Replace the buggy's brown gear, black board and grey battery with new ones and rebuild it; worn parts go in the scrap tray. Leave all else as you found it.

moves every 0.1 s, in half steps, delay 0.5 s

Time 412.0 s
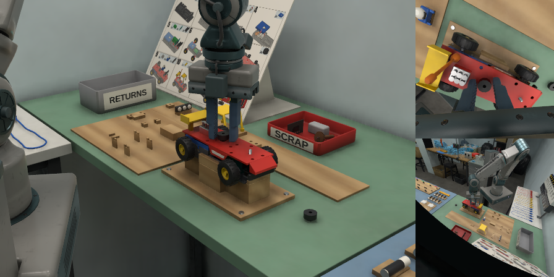C523 R505597485500600500597500475027e432490496

R500500502500378500500
R500500500500378502500
R500500500500380502500
R500500500500380500500
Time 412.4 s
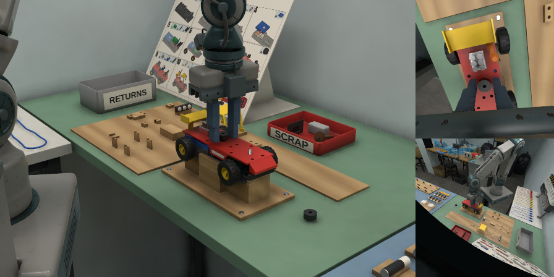C523 R505597485500600500580500560027e435484485

R500500500502380500500
R500500500500378500500
R500500500500378500500
R500498500500380502500
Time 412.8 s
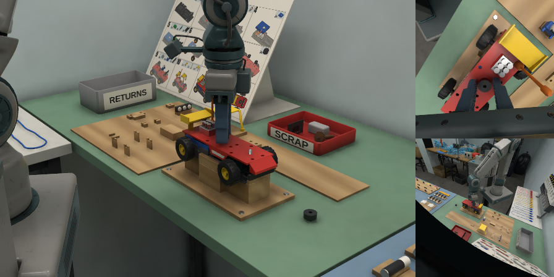C523 R505597485500600500504500600027e437482477

R500498498500380502500
R500500500500378500500
R500500500502378500500
R500500500502380500500
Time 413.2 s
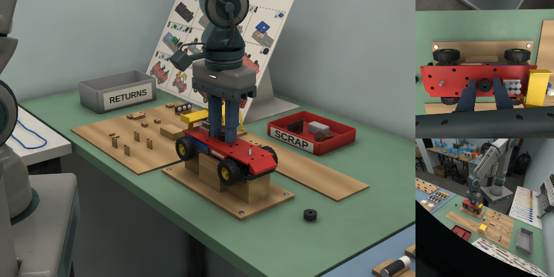C523 R505597485500600500424500565027e439481471

R500500500500380500500
R500500500500378500500
R500500500500378500500
R500500500500388500490
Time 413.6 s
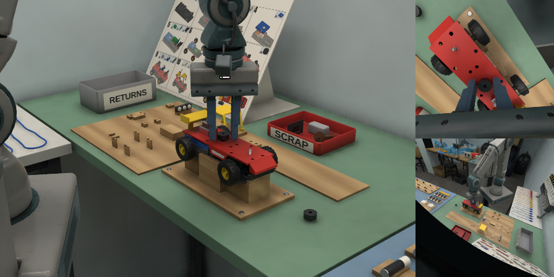C523 R505597485500600500402500482027e441480467

R500500500500428500500
hold
hold
R500500500500508500500
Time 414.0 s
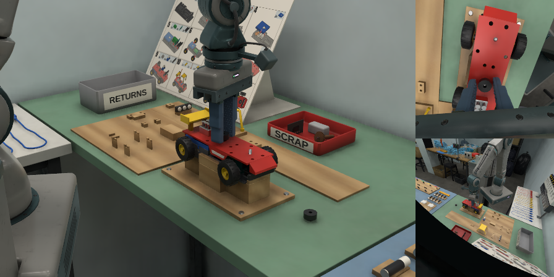C523 R505597485500600500452500412027e442480464

R500500500500550500500
R500500500500594500500
R500500500500616500500
R500500500500620500500
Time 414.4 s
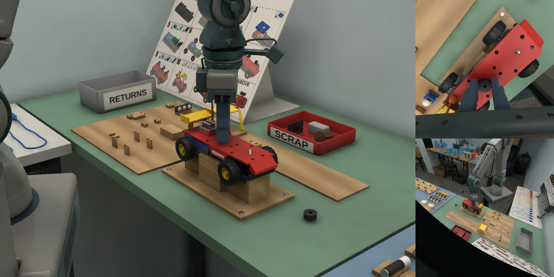C523 R505597485500600500493500400021e443480462

R500500500500622500500
R500500500500622500500
R500500500498622500500
R500500500498622500500
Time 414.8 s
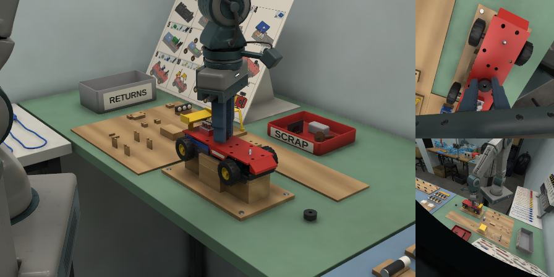C523 R505597485500600500449500414021e443480463

R500500500498620498500
R500500500500620498500e489504527
R500500500500622500500
R500500500500622500500
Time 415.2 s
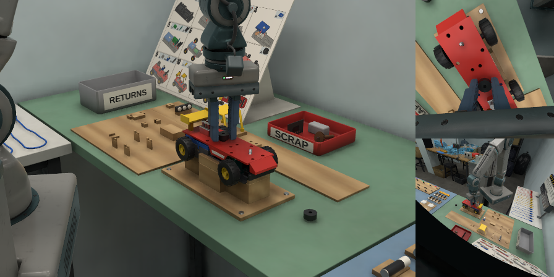C523 R505597485500600500401500485021e441480466

R500500500500622500500
R500500500498622500500
R500500500498620500500
R500500500498620500500
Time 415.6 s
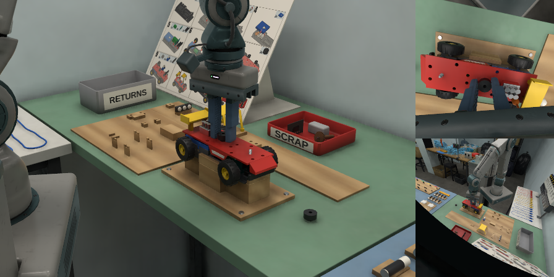C523 R505597485500600500426500568021e440481471

R500500500500622498500
R500500500500622498500
R500500500500622500500
R500500500498622500500
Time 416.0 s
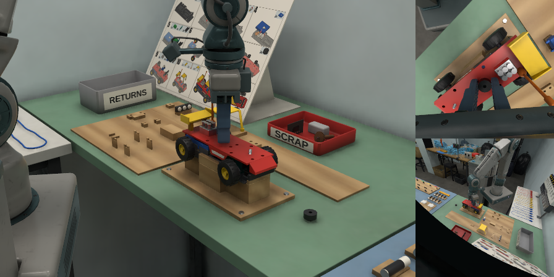C523 R505597485500600500507500600021e438482476

R500500500498622500500
R500500500500622500500
R500502498500622500500
R500500500500614500500e488536560
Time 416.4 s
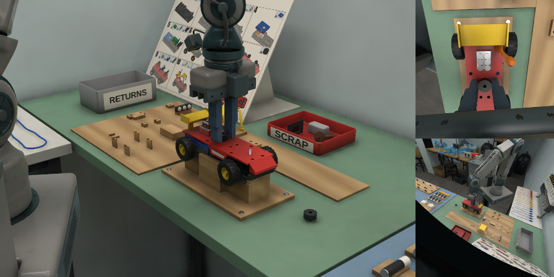C523 R505597485500600500581500558021e435484483

R500500502500572500500
R500500500500528500500
hold
hold
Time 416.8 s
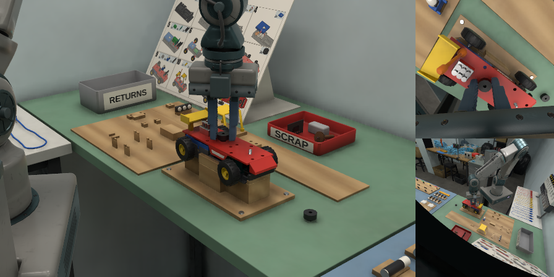C523 R505597485500600500596500473022e433488493

R500502498498500500510
R500502498498500500506
R500500500
hold
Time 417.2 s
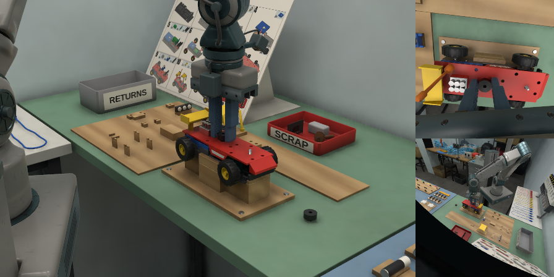C523 R505597485500600501576500435021e431493501

R500496500
R500484500
R502470498
R505468487500496500500
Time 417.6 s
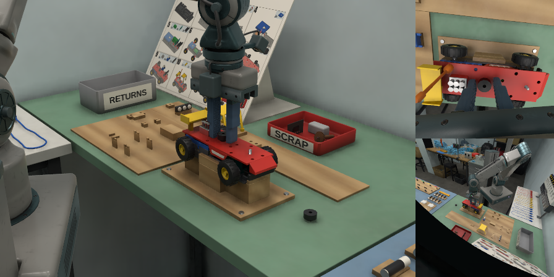C523 R505597485500600500576500434027e431493501

R511478473500486500500
R518488460500460500500
R523498453500432500500
R532504447502412500500
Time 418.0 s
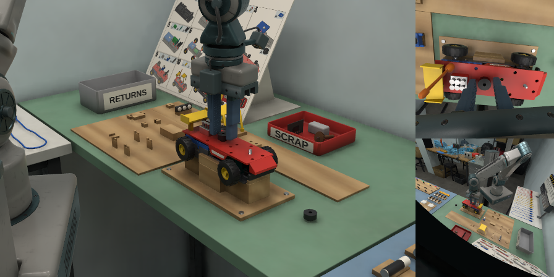C523 R505594485500600500576500435027e430493501

R538508445502402500500
R544510446500398500500
R547514450500396500500
R550518453500396500500
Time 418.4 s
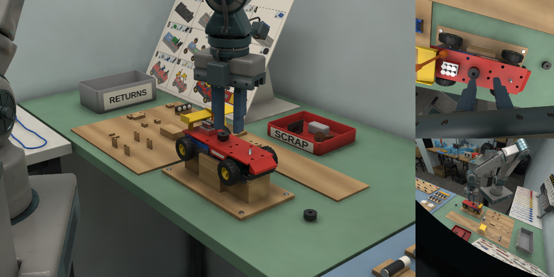C523 R508590479500600500587500452027e432490496

R553520457500396500500
R554524463500396500500
R554530467500396500500
R553536471502398500500
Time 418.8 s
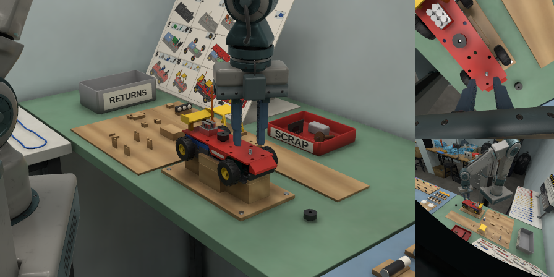C523 R516592467500600500598500521027e442487485

R550540476502398500500
R540546484502404500500
R529548490500418498500
R519544494500446498500
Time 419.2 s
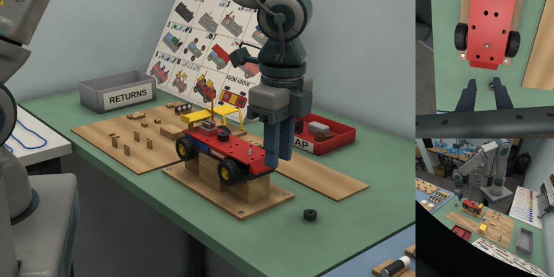C523 R527597459500600500556500583027e455489477

R510538498500474500500
R504522499500492500500
R500508500
hold
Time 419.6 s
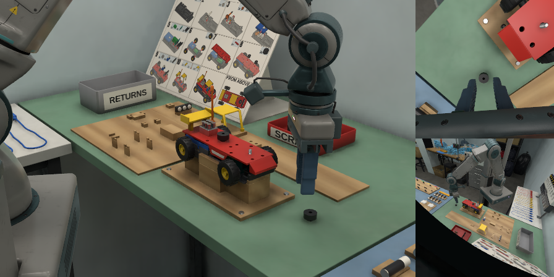C523 R536605454499600500495500600027e467495470

hold
R500508502
R498518502
R498522500
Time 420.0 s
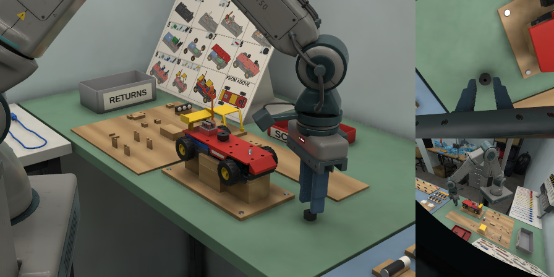C523 R539613453500600500469500595027e473499468

R500520500
R500514500
R500506500500500500473
hold
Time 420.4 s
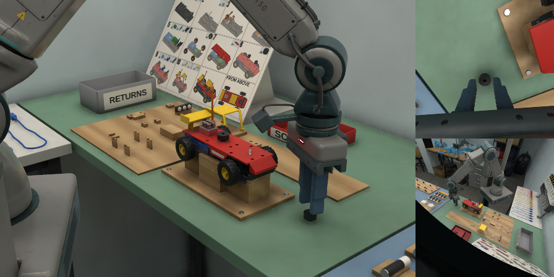C523 R539614454500600500470500595027e473499468

R500500500
hold
hold
hold
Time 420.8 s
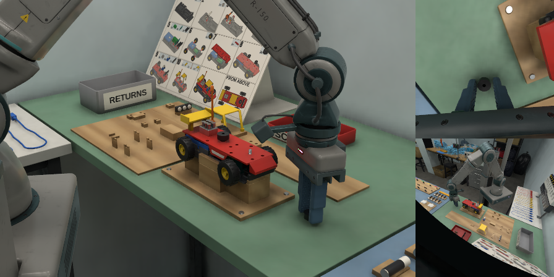C523 R539618454500600500470500595027e475501468

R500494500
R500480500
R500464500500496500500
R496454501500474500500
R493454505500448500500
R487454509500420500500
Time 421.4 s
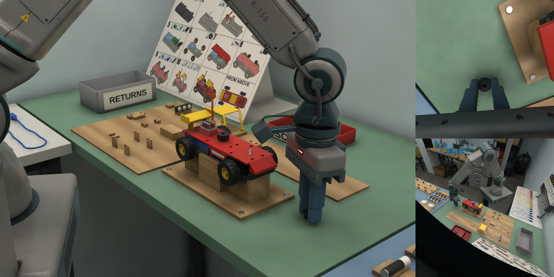C523 R539618454500600500470500595020e475501468

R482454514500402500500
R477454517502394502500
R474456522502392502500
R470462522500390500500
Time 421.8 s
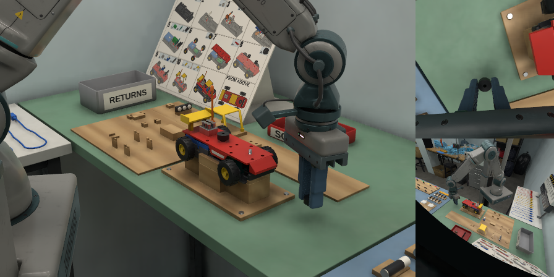C523 R539610454500600500458500591021e471498467

R466464525500390500500
R467466527500392500500
R467470527500392500500
R463472528502392500500
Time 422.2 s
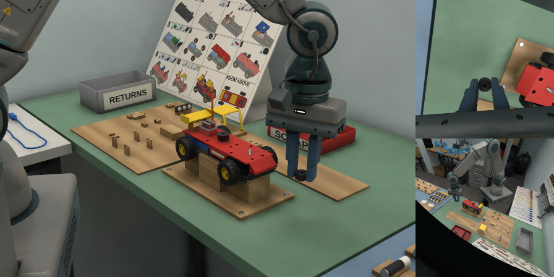C523 R535600457500600500409500540020e464491461

R463474528502394502500
R465478527500402502500
R468486525500416500500
R473494520500444500500
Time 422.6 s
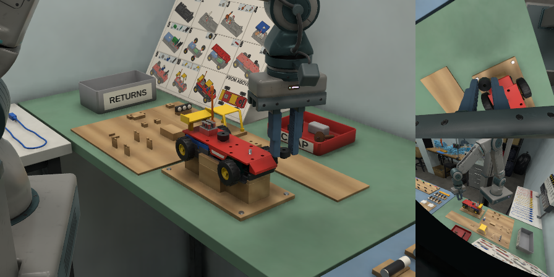C523 R528593463500600500407500462020e456485456

R478500515500472500500
R488504511500490502500
hold
R500500500500500500500
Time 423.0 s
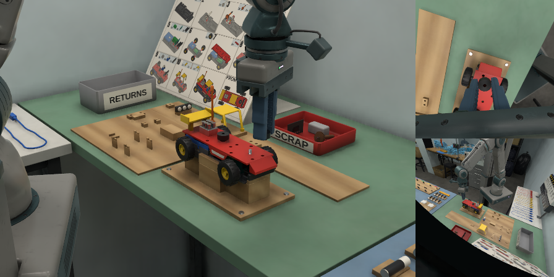C523 R520588468500600500458500409020e449481453

hold
R500502500
R500514498
R498526498
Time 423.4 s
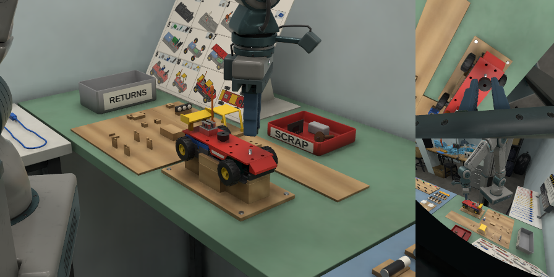C523 R516588471500600500477500403020e446480453

R498532498
R498530498
R498520500
R500510500
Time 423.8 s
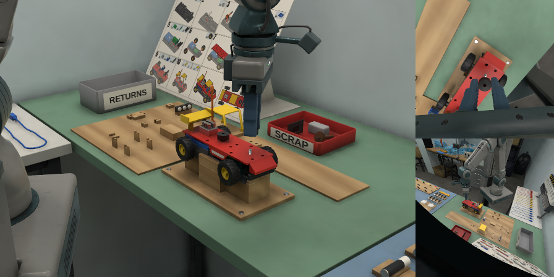C523 R516588471500600500477500403020e446480453

R500506500
R500506500500508500500
R500504500500550500500
R500504500500594500500
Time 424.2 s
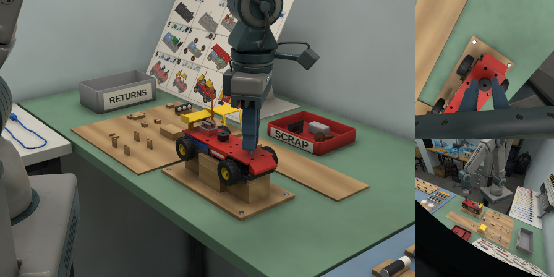C523 R516595471500600500477500403020e449481454

R500504500500616500500
R500504500500622500500
R500504500498622500500
R500504500498622500500
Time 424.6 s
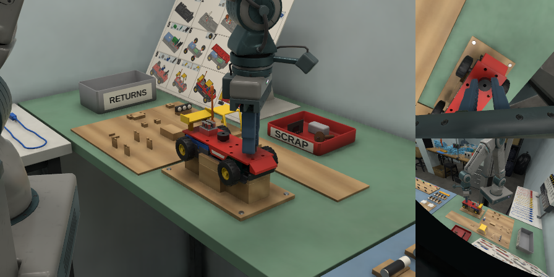C523 R516595471500600500471500404020e449481454

R500504500500624500500
R500504500500624500500
R500504500500622500500
R500504500500622500500
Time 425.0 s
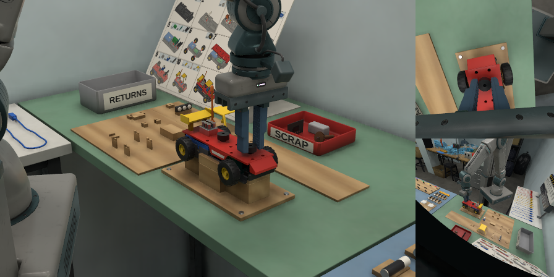C523 R516595471501600500409501458020e448481457

R500504500498624500500
R500504500498624500500
R500504500500622500500
R500504500500622500500
